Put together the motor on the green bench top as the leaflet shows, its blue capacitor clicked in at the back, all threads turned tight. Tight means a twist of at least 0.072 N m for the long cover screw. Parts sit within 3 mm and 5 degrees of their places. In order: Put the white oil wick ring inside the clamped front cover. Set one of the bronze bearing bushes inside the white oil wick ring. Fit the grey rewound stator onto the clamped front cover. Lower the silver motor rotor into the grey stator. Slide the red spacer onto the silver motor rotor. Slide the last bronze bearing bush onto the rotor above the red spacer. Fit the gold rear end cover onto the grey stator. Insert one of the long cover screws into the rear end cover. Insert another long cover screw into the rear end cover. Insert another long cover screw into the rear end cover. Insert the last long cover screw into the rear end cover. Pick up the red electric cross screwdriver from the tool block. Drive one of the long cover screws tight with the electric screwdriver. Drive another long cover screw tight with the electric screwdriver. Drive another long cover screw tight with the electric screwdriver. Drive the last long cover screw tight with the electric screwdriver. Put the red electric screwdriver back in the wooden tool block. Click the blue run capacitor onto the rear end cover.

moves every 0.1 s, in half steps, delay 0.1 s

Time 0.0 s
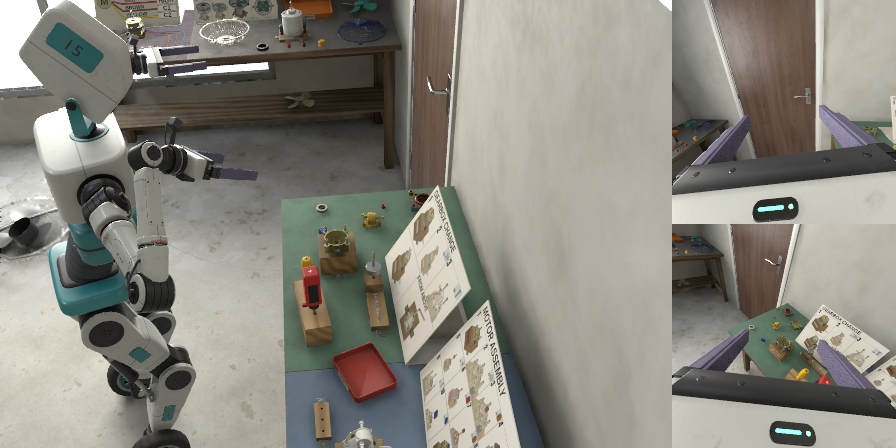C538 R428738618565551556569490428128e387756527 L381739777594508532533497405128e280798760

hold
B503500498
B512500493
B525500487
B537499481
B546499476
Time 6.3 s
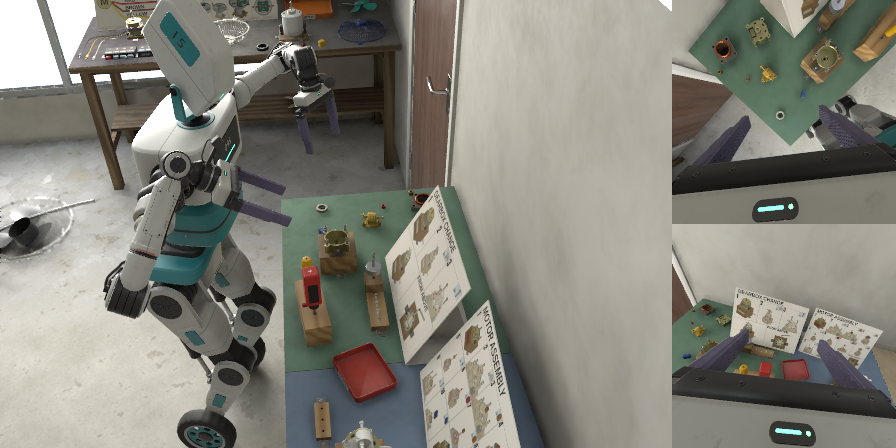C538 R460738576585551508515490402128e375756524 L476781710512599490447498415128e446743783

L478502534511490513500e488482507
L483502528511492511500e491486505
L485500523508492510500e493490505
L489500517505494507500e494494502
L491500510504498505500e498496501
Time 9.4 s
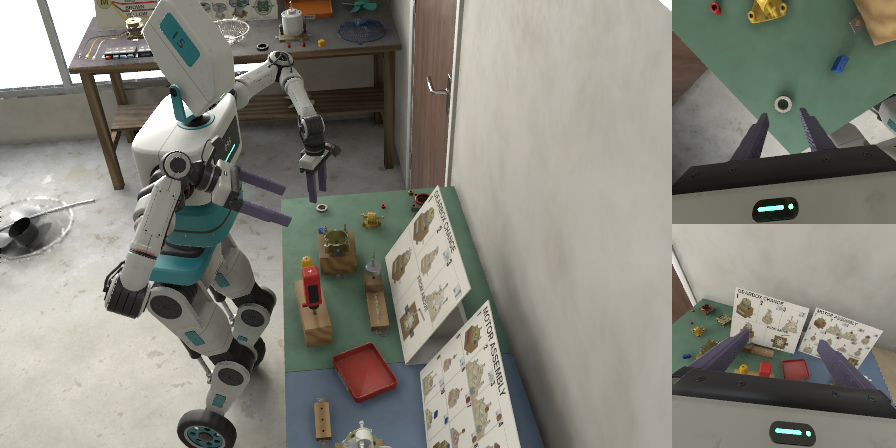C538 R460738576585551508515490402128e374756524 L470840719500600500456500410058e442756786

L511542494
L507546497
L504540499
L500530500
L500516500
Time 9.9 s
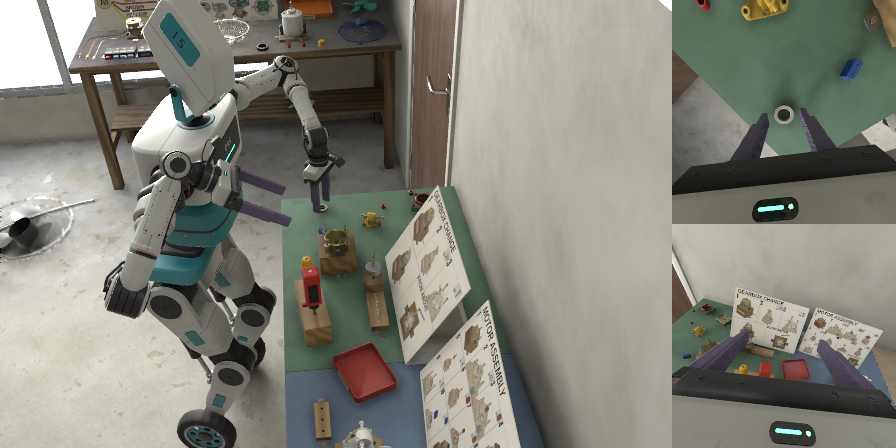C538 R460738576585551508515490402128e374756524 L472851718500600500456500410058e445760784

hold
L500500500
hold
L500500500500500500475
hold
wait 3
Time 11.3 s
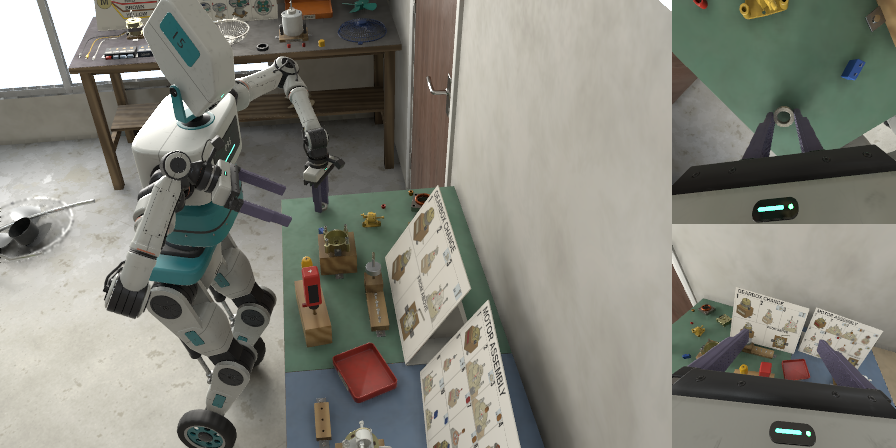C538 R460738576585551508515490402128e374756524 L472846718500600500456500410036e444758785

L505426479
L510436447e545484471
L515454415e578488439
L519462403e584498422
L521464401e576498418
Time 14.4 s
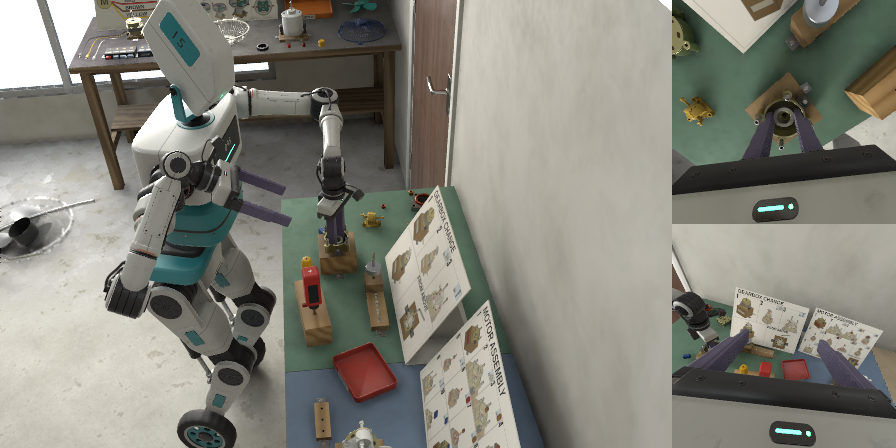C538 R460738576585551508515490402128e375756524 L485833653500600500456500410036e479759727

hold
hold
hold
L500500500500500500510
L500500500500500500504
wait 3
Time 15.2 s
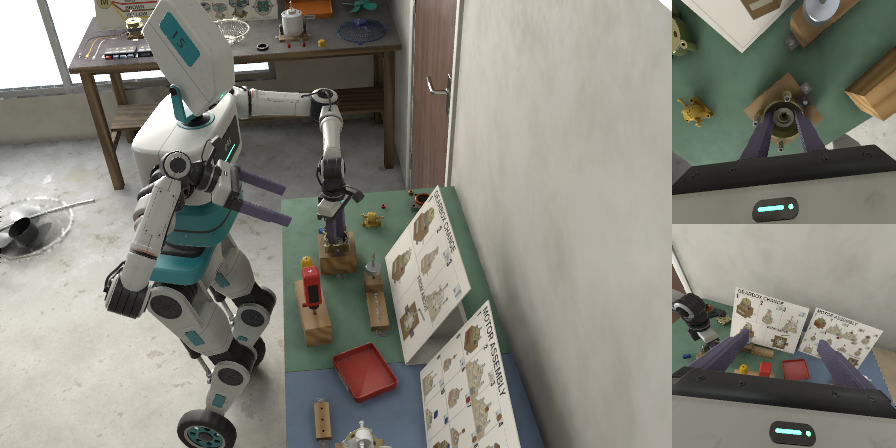C538 R460738576585551508515490402128e375756524 L485834653500600500456500410040e478759727

hold
hold
L500484500
L501464502
L501444504
L506434511501498497500e502462510
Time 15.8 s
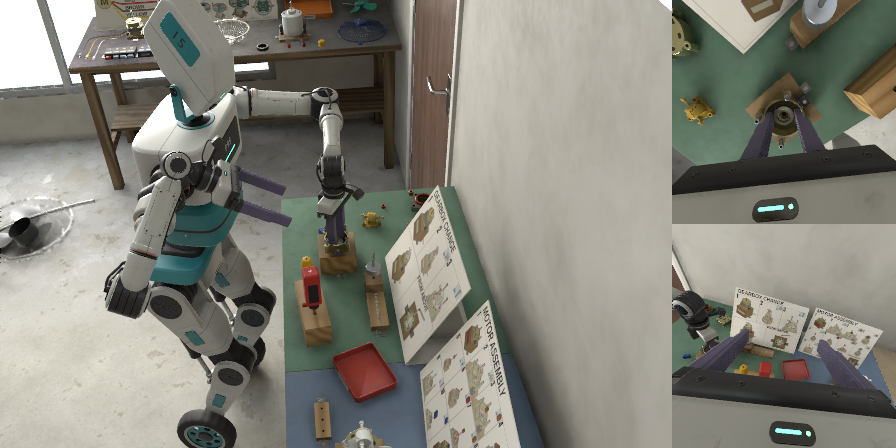C538 R460738576585551508515490402128e375756524 L485829653500600500456500410040e479756728

Re496498500 L521440535497494493500e495460538
L537450559495488487500
L544454573494486483500
L550454577493486481500
L551456579495484481500
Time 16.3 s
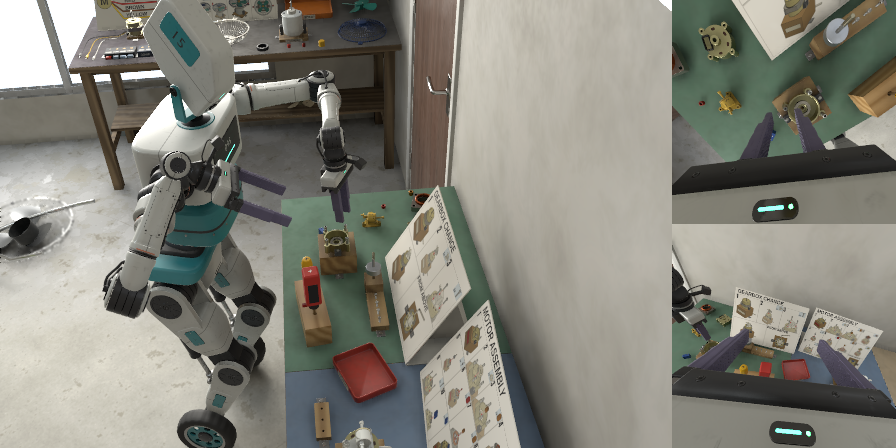C538 R460738576585551508515490402128e374756524 L493814666512599496464500407040e475747746

L552456581495484481500
L550456582495484481500
L550456582497484480500
L550456582497484480500
L552454581497484480500
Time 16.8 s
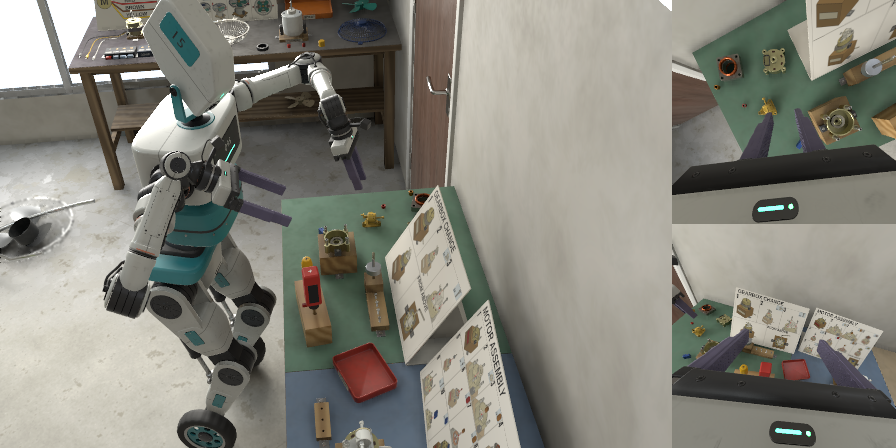C538 R460738576585551508515490402128e374756524 L509800691533594494481501402040e464744767

L552454581497484480500
L549456580497486482500e455490546
L545458575499486481500
L540462566500486483500
L528472547500490487500
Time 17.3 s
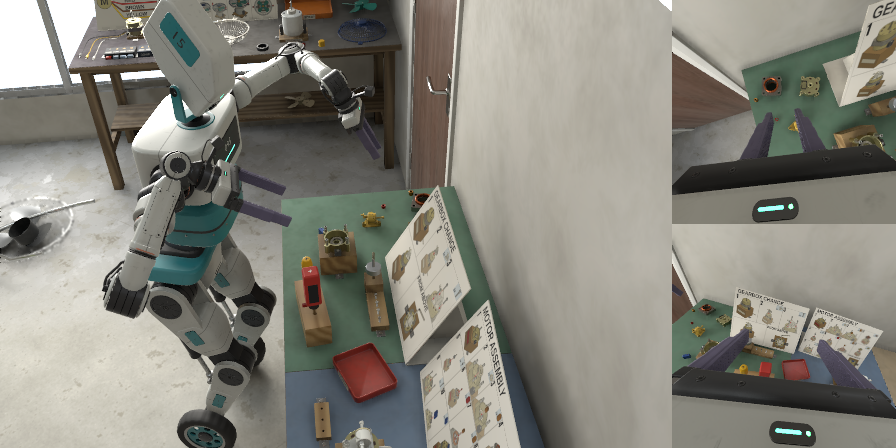C538 R460738576585551508515490402128e374756524 L520789711549587497493501400040e452743779

L517484530499494492500
L507494514
hold
hold
L500500500
R502500499
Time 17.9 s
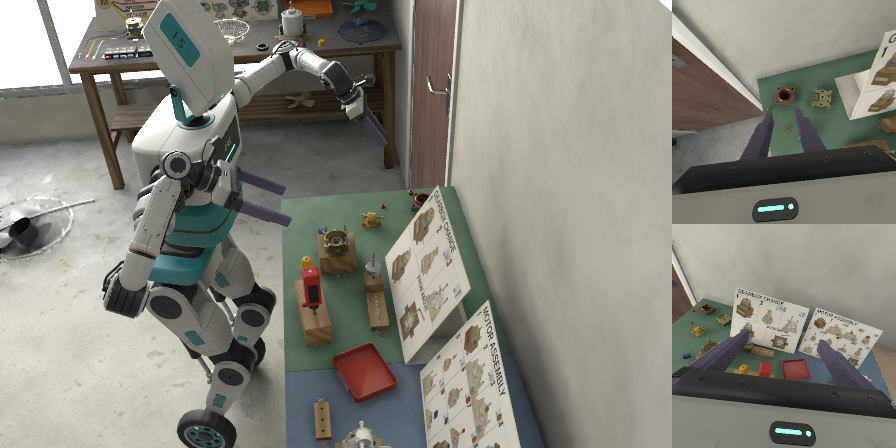C538 R460738576585551508515490402128e374756524 L524786717553585499497500400040e450743781

R504500494503502501500
R507498491
R512498485503504503500e508498499
R516498481506506504500
R521498475508508504500e506494500
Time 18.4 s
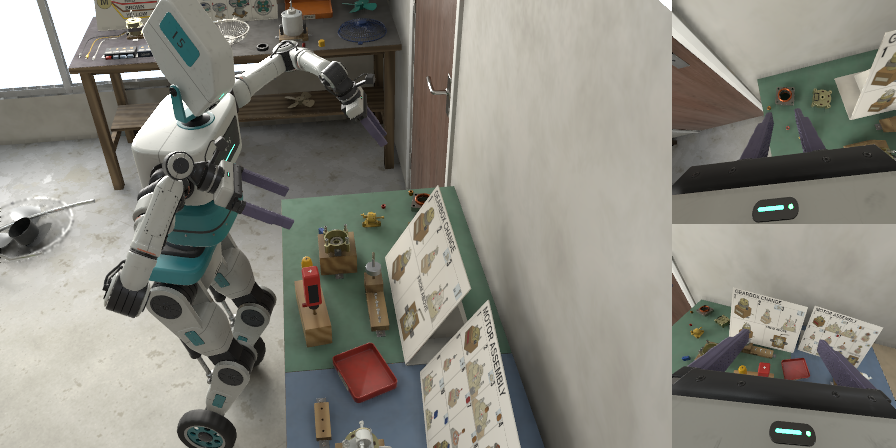C538 R463738573584553507513494401128e374755524 L524786716553585499497500400040e450743781

R522500468510510505500e506498500
R525500463510512505500e506496500
R529504457509514507500e507494497
R533508451512514508500e508492499 L500502500
R534510442512516508500e504494499
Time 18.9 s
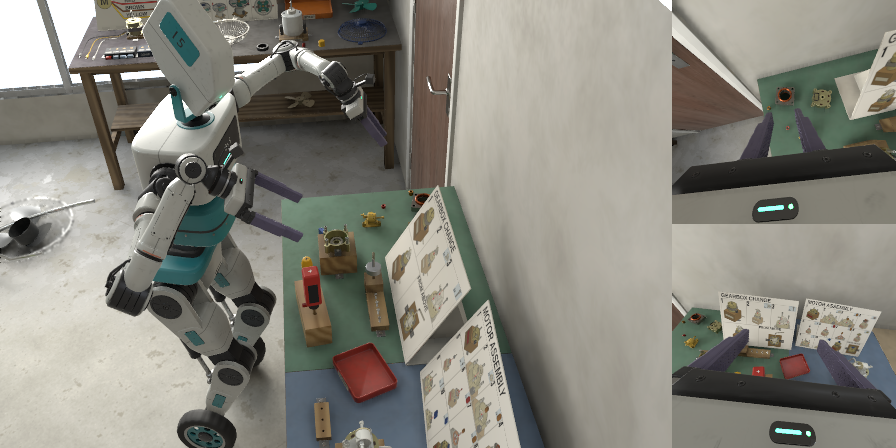C538 R470739562581558504501504400128e376753524 L524786717553585499497500400040e450743781

R532516437510520509500
R532520431510522509500e504490499
R530526425511524511500e502490499 Le498500501
R525532418509526512500e503490497
R521534413507526512500e501490497
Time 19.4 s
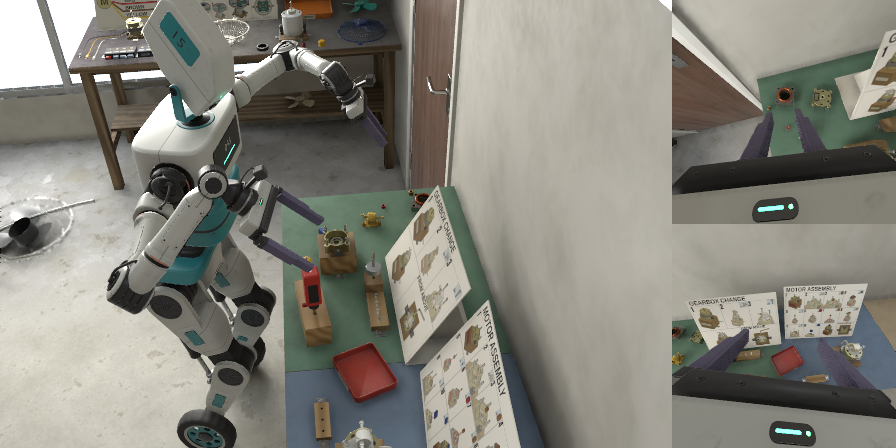C538 R479746540573567492477514404128e378751524 L524786717553585499497500400040e450743781

R517540408507528512500e500490500 Le499496498
R510544407507530512500e498490501 Le499498498
R503546405505530513500e500494500
R496548403503530514500e498492501 Le499496498
R488552404503530514500e496492500 Le499498498
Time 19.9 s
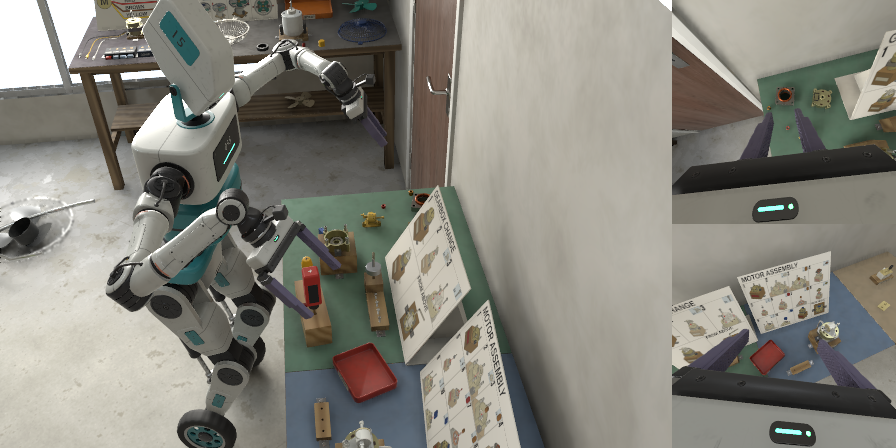C538 R481758516561576479452515413128e378749524 L524786716553585499497500400040e450742781

R480548407502528512500e496496501
R474546412500528513500e498496501 Le499508498
R469546416499528513500e496496501
R466542421499524513500e496494500 Le499502498
R465540430500522511500e496496501
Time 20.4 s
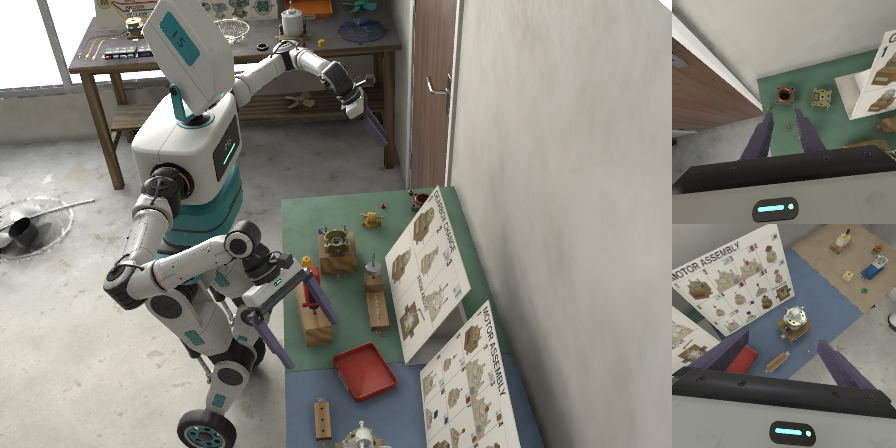C538 R474771492544583467430508429128e377747524 L524786716553585499497500400040e450743781

R465534436499522509500e496496500 Le499502498
R465532445499518509500
R468524454499516509500
R472522464498514507500
R479516472498510505500
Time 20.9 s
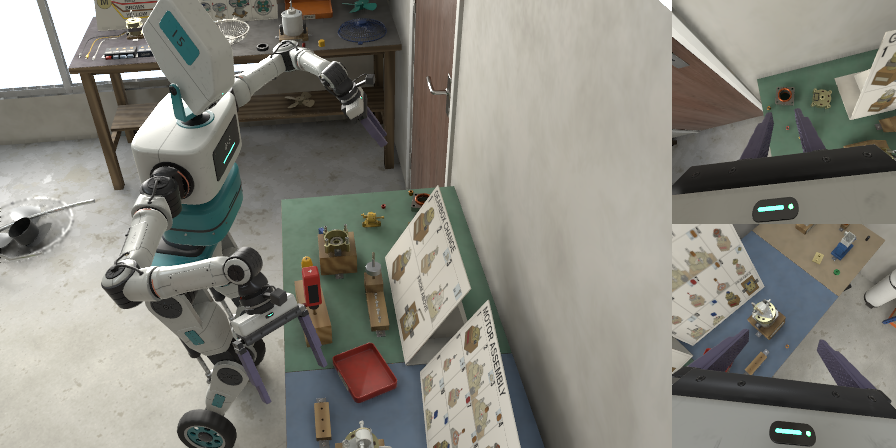C538 R464779477530586460418502442128e376747524 L524786716553585499497500400040e450743781

R484510480500506504500
R492506490499504503500
hold
R499500498
hold
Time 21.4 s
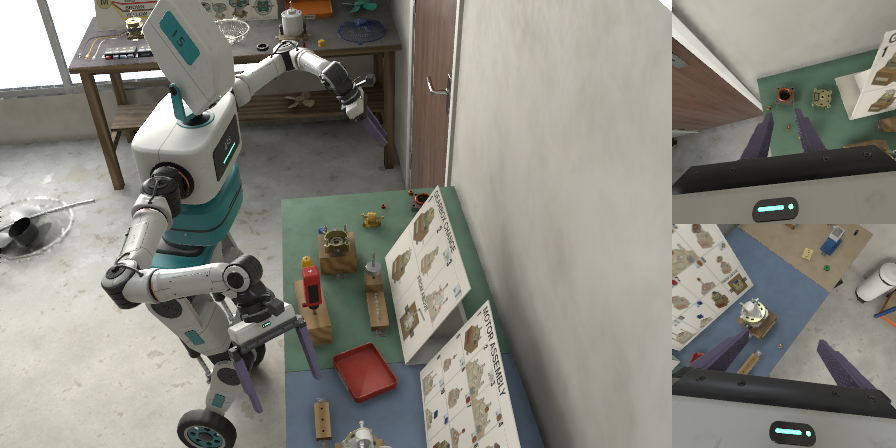C538 R463780474528586458417500444128e376747524 L524786716553585499497500400040e450743781

hold
R500516500500500500460
R500536500500500500460
R498560501500500500460
R500578500500500500460
R501590502500500500460
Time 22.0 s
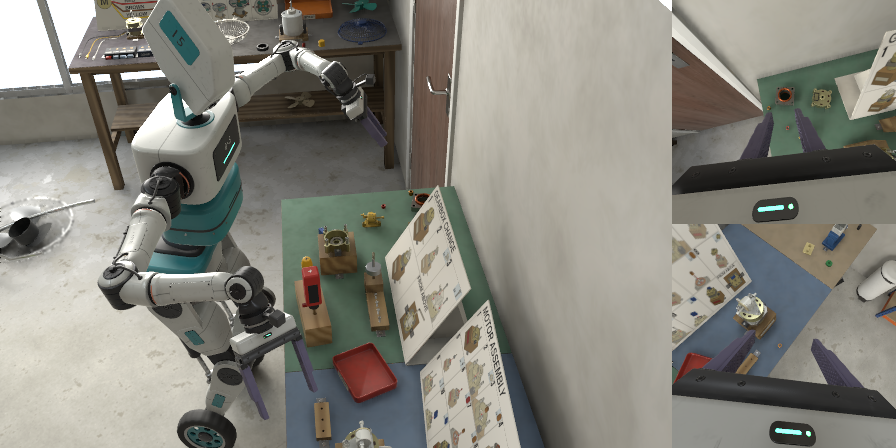C538 R463793474528586458417500444087e373748524 L524786716553585499497500400040e450743781

R501594502502500499460
R500594500502500499470
R500594500
R500594500
R498594501
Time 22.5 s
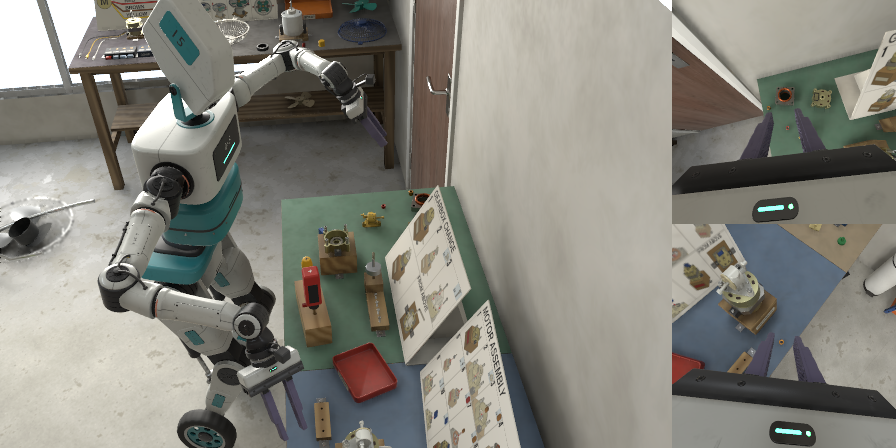C538 R463819475528587459417500444036e373750524 L524786716553585499497500400040e450743781

R498588501
R500578500
R500556500
R500534500
hold
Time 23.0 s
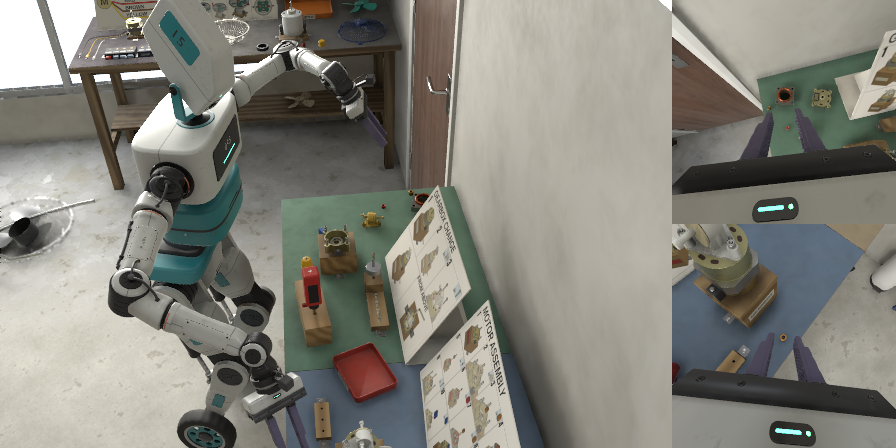C538 R462838475528587459417500444036e376754524 L524786716553585499497500400040e450743781

R500504500
hold
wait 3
R505514496498500501500
R509528490
R511538483
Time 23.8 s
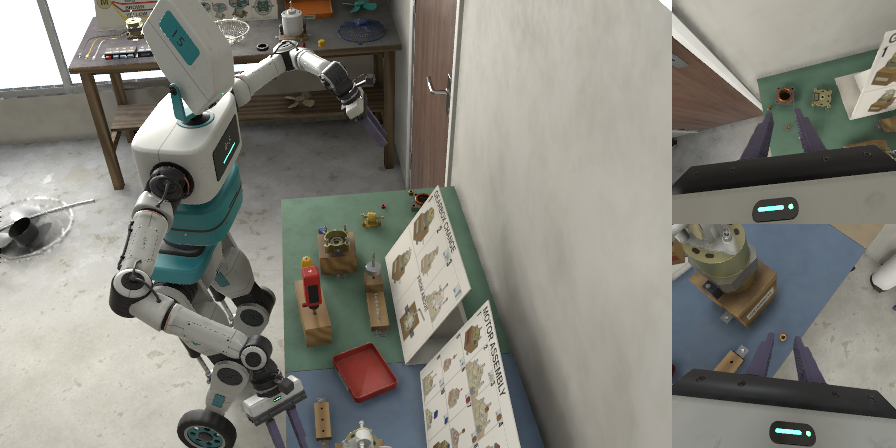C538 R464841473528587458417500444036e379755524 L524786717553585499497500400040e450743781

R512540481499498498500
R512534485
R507524489
R504512494
hold
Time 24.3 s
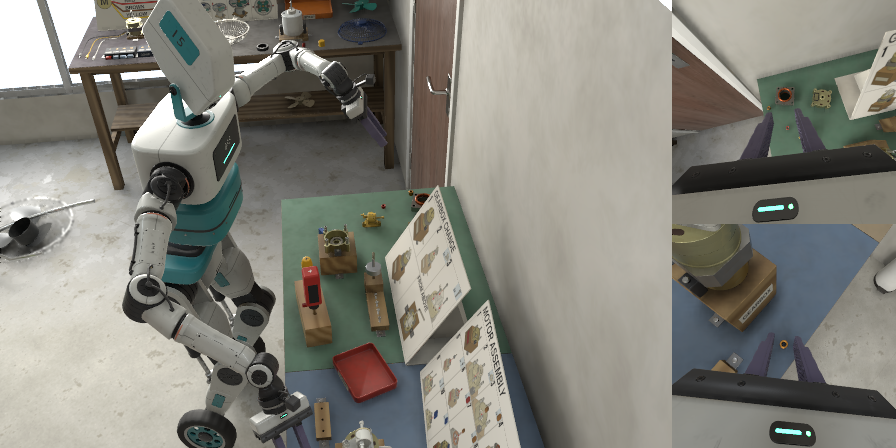C538 R466849470529586458417500444036e384759525 L524786716553585499497500400040e450743781

hold
hold
R500500500500500500474
hold
hold
hold
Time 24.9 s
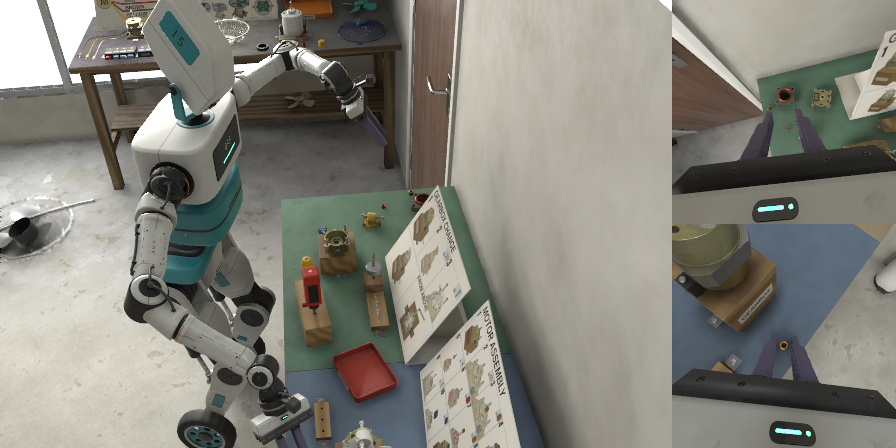C538 R466849470529586458417500443015e384759525 L524786716553585499497500400040e450743781

hold
hold
R500500500500500500495
R500500500500500500504
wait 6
R500482500
R501460502
R505436509500494500500
R513426523500488500500
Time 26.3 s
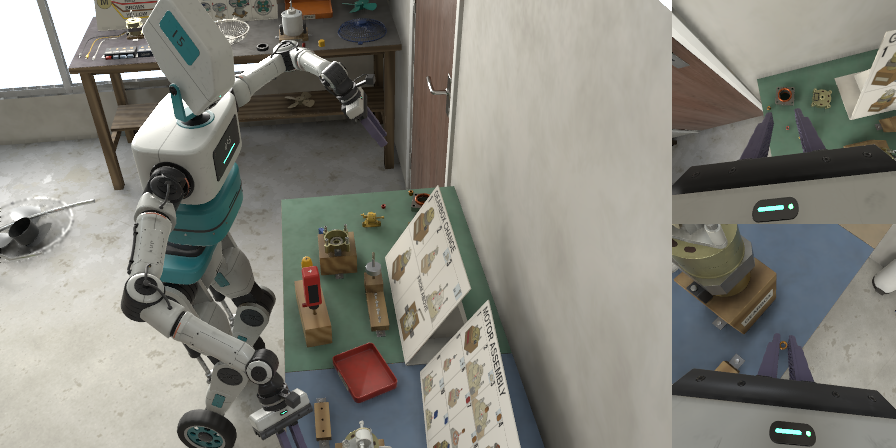C538 R467841471530586459419500442015e381757524 L524786716553585499497500400040e450743781

R528444553501484502500
R543466582501482502500
R552476594500482500500e510494498
R553478596500484500500e517496500
R553478596500484500500e522500501
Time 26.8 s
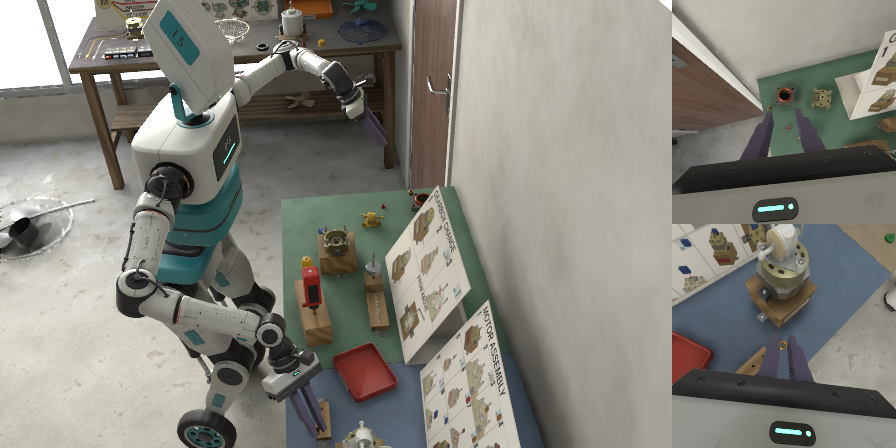C538 R478830492535586463429499430015e381754524 L524786716553585499497500400040e450743781

R551480596502482499500
R550478594503482501500
R550478594501482502500
R551478596500482500500
R551478596500482500500
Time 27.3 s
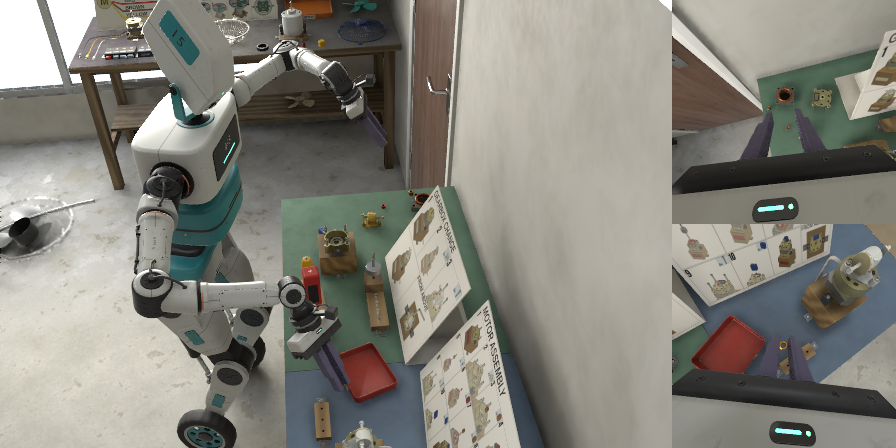C538 R492824519541586470442499419015e391756525 L524786716553585499497500400040e450743781

R550478594500482500500
R550478594500482500500
R545478598502482499500e554496514
R540476601502482499500e553498517
R530476602500480500500e549500518
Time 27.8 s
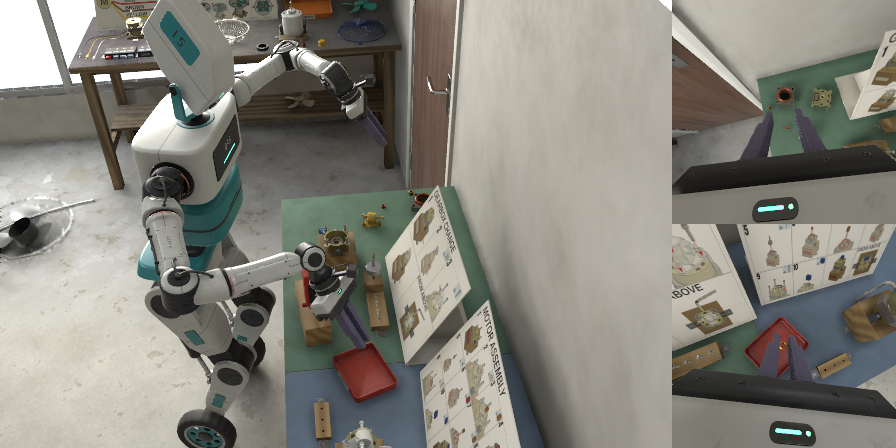C538 R504817546546586478457500410015e406757529 L524786716553585499497500400040e450743781

R522478605500480500500
R514476606500482500500
R504476607500482500500
R493476607502482499500
R487476607503480501500
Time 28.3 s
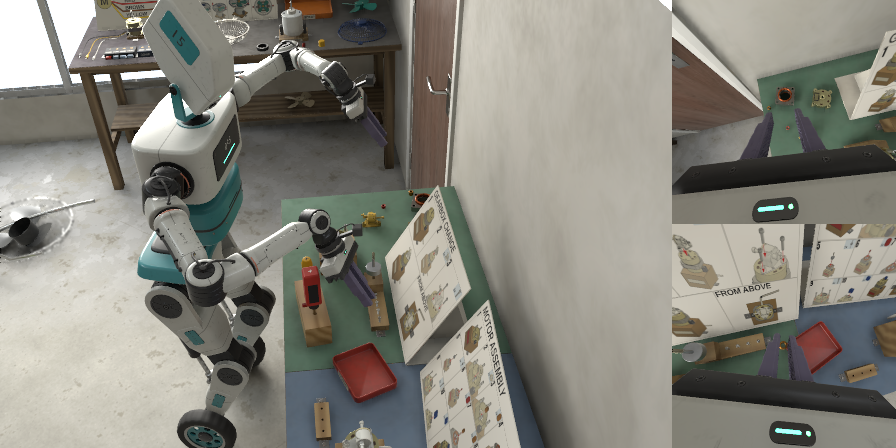C538 R507811575549586486473500404015e418757535 L524786716553585499497500400040e450743781

R480478606501482502500e541488523
R475480605500482500500
R474478603500482500500
R474478603501482502500
R473478604501482502500
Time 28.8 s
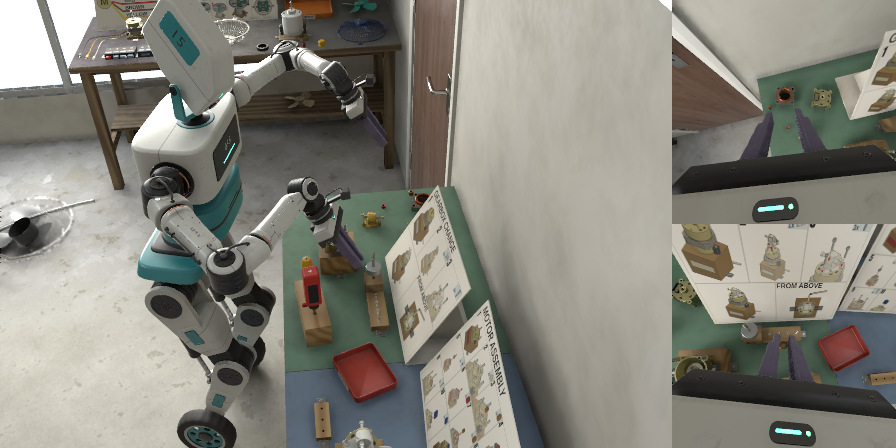C538 R499804608550587496493499400015e430755543 L524786716553585499497500400040e450743781

R473478604500482500500
R474476603500482500500
R473478606500482500500
R473486606500480500500
R473494604500480500500e544490567
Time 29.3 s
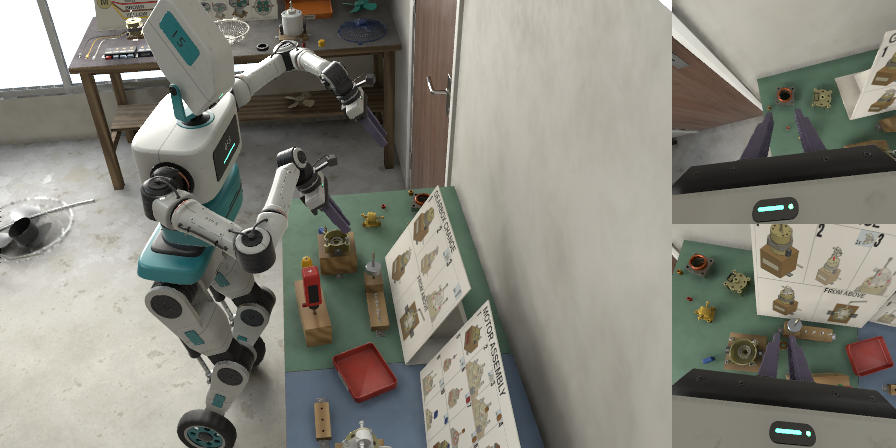C538 R492799634550586503508499400015e444753559 L524786717553585499497500400040e450743781

R474520597503478501500e534502556
R478550585503474501500
R486574559500474500500
R493582533502480499500
R494568513502486499500
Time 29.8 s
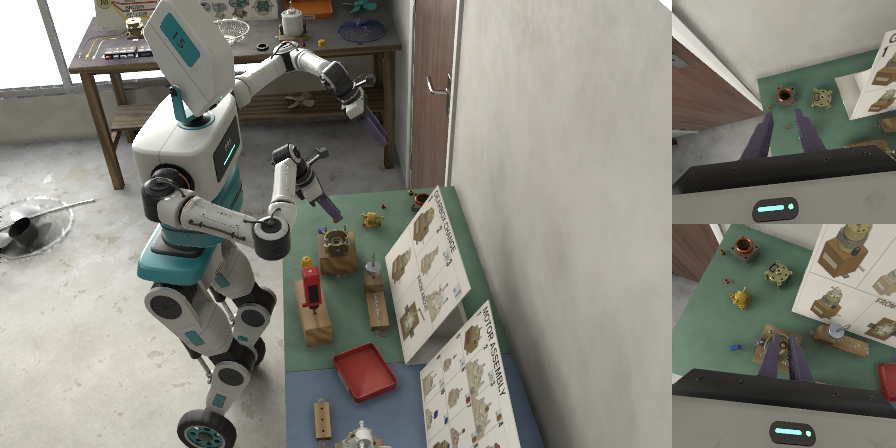C538 R487815654548587515530499405015e449760569 L524786717553585499497500400040e450744781

R499544503500492500500
R500522500500496500500
hold
hold
hold
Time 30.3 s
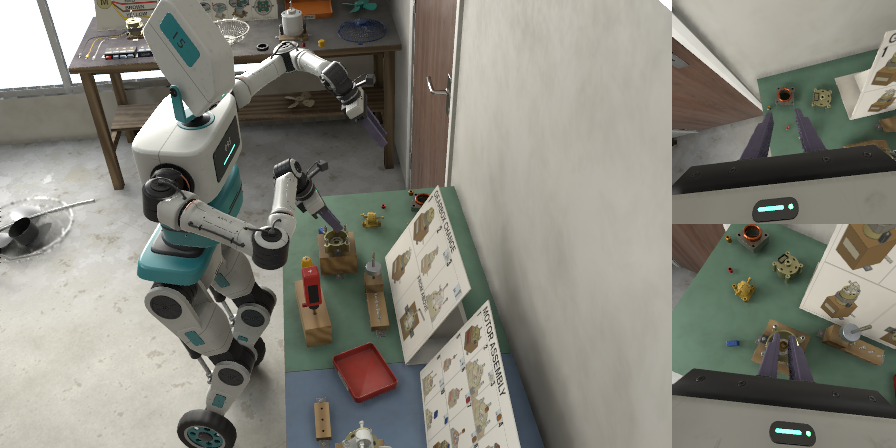C538 R487819654548586516533499406015e448763568 L524786716553585499497500400040e450744781

hold
R501512497501500502500
R501526497
R502534499
R500534500
R498530501
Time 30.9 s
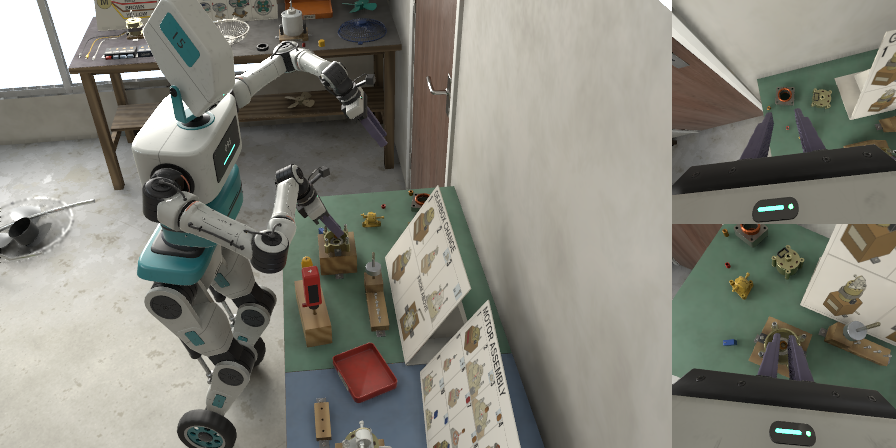C538 R487826653547587516533500406015e447767568 L524786716553585499497500400040e450744781

R500522500
R500516500
R500512500
hold
R500502500
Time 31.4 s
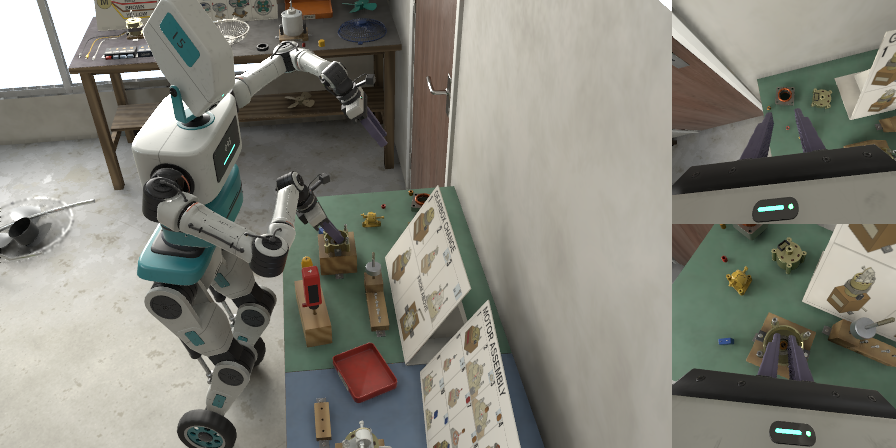C538 R487830654547587516533500406015e447769568 L524786716553585499497500400040e450744781

hold
hold
R500500500500500500510
R500500500500500500505
hold
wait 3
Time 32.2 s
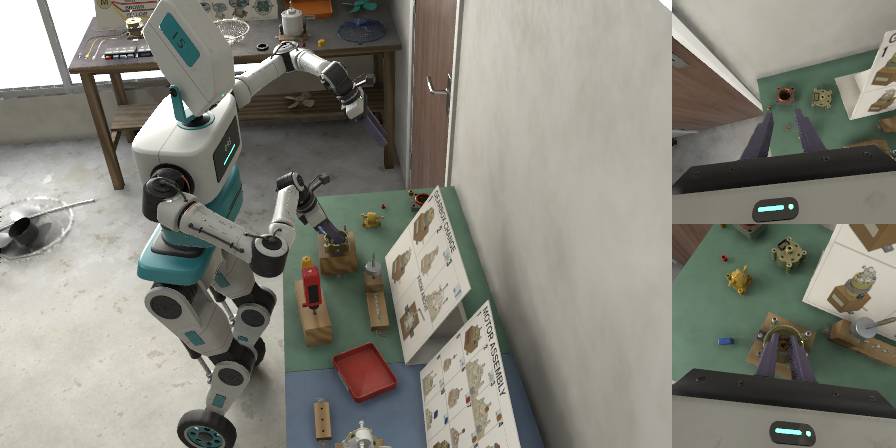C538 R487830654547587516533500406020e447769568 L524786716553585499497500400040e450744781

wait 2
R500482500 L511518500500502500540
R499464498 L523538500500504500540
R500450489500502500500 L536564499501508502540
R504442475500506500500 L546584498501510502540
R507448444500512500500 L552594498501510502540
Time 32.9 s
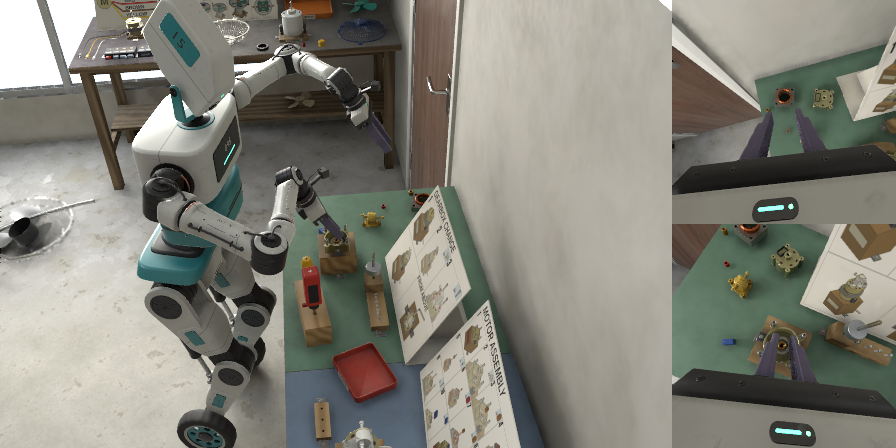C538 R487821652547587516532500405020e447764566 L530796716552585497493501400061e452748779

R507460414500518500500e469470441 L553596499500510500528
R508464401500522500500e460472434 L552596498498512501500
R508464401499522498500e455478436 L553594499498512501500
R508464401499522498500e452478441 L551592500500510500500
R508464401500522500500e449476442 L548584497500510500500e525526469
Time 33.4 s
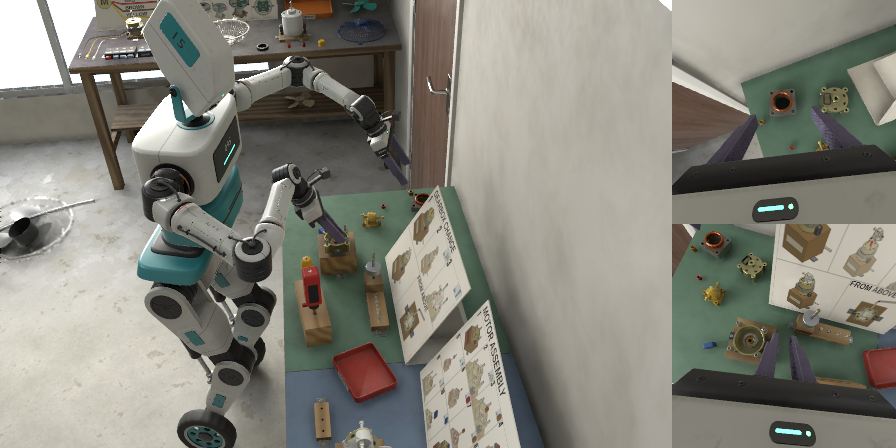C538 R490809625551586506512500401020e436757548 L546825716549586491482500402100e458757773

R508464401500520500500 L535562498500508500500
R507464399499520498500 L523538500
R507464399499522498500 L509520501500502500500
R508464401498522501500
R508464401498522501500
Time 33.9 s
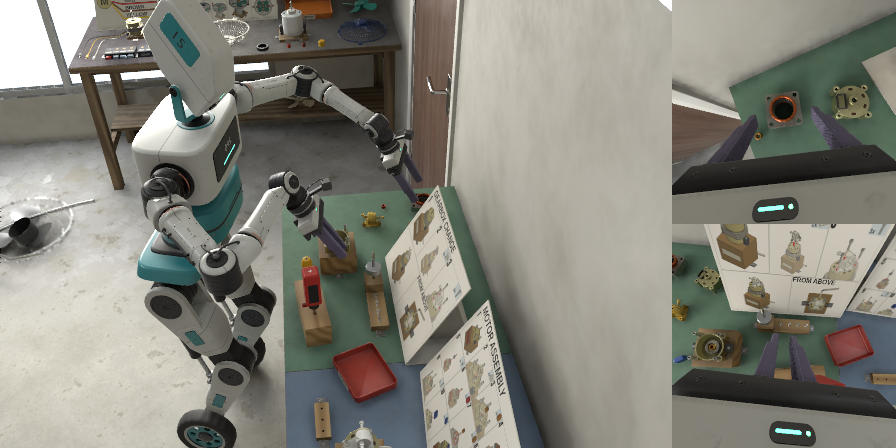C538 R492800600552585497494500400020e420752535 L551835716548587489478500403100e461760769

R507462399499522498500
R507464399499522498500
R506464402500520500500e456482480 Le500502500
R506466408498520501500
R507472421497518499500
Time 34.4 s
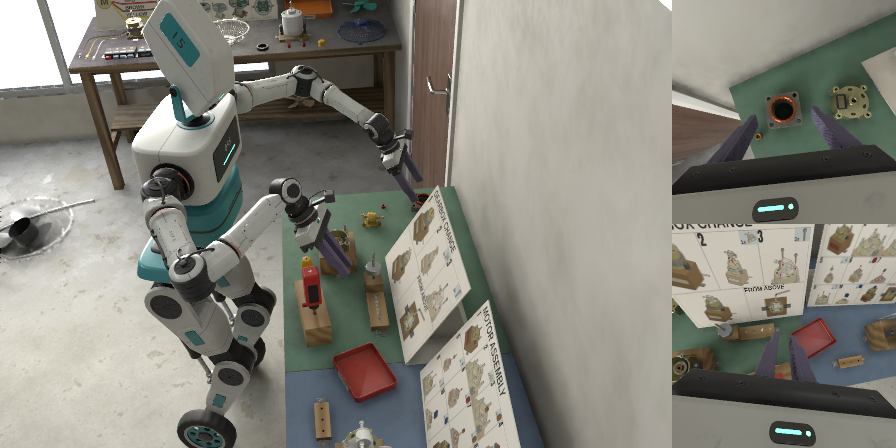C538 R494790572551585487474500403020e407748529 L551835716549587489478500403100e461760769

R504480443499512498500
R502486465500508500500
R500494483
hold
hold
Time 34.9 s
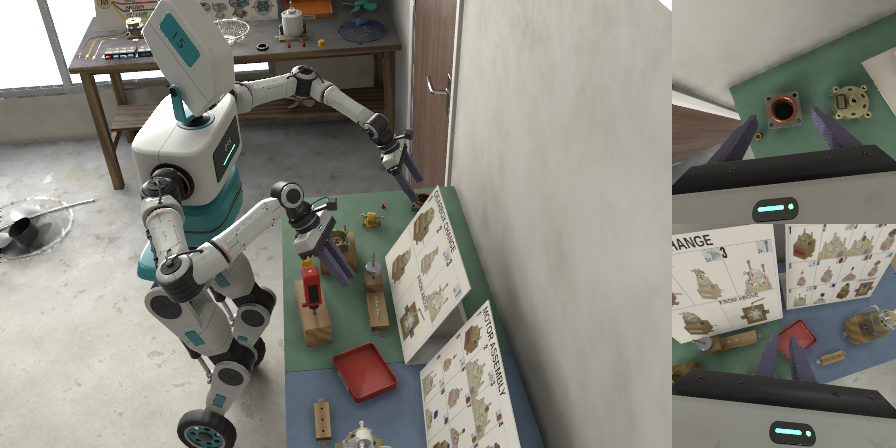C538 R494785561549585483466500406020e404748528 L551835716548587489478500403100e461760769

hold
hold
hold
R501500502
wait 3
L510516498
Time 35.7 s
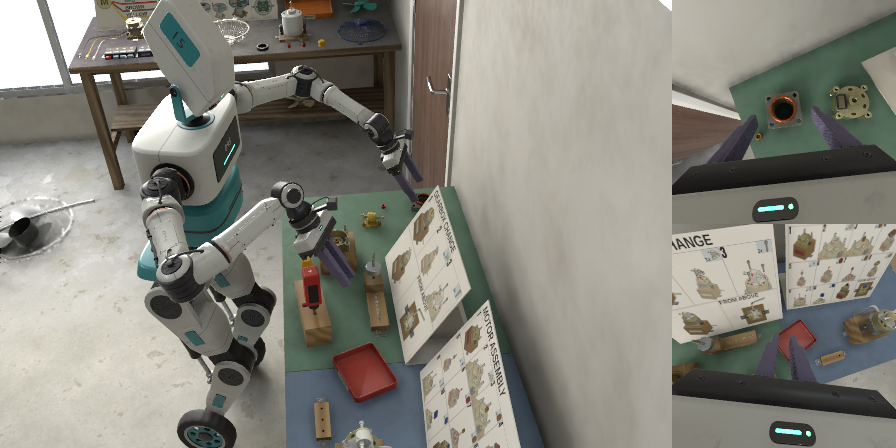C538 R494786561549585482466500406020e404748528 L551835716548587489478500403100e461760769

L520534497
L526546495
L528544494501498497500
L521538494
L516528496
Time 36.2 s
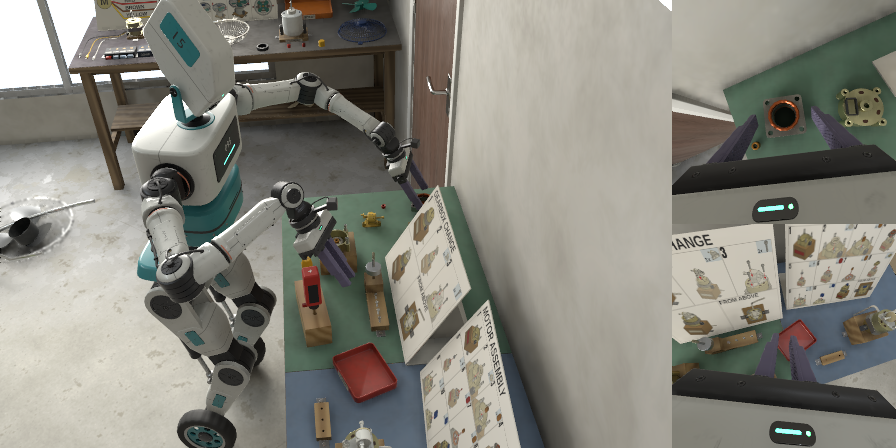C538 R494786561549585482466500406020e404748528 L557845715549587490478500402100e465766762

L508516499
hold
hold
L500500500500500500460
L500500500500500500460
L500500500500500500460
